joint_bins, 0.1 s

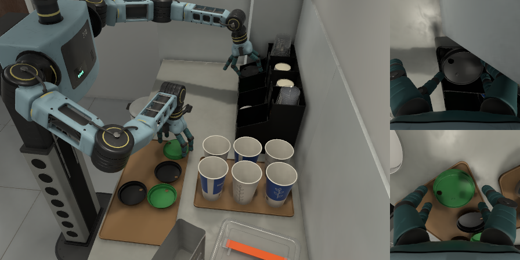R joints 68 24 -89 101 -111 86 -73, 408 -33 43, 0 0 -100, 87 -50 0, 97, tips 19 -57 131, 19 56 131, -19 55 131, -19 -56 131. L joints 75 45 -74 59 -105 73 12, 646 375 123, 28 -1 -96, 96 -2 28, 112, tips 20 52 130, 19 -92 115, -19 -29 132, -19 61 131. Torso joints 805. Base. Camera 590 -845 855, -10 74 -67, 99 13 0

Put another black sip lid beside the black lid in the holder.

131 137 132 139 133 133 135 220 128 128 128 128 128 128 128 128 128 128 128 128 127 117 127 110 130 129 119 255 128 128 128 128 128 128 128 128 128 128 128 128 128 128 128 128
